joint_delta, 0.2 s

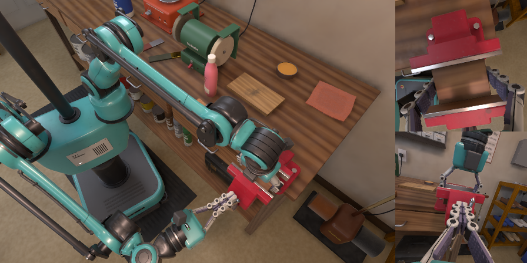R joints -22 61 123 90 72 90, 653 332 96, -6 100 0, 100 6 0, 0. L joints 18 40 98 -15 89 -95, 636 449 79, -6 25 -97, 97 23 0, 99. Torso joints 25. Camera 779 168 730, -47 27 -84, 52 85 -2

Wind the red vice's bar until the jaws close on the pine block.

R500501501500497499500 L500501499500501500515
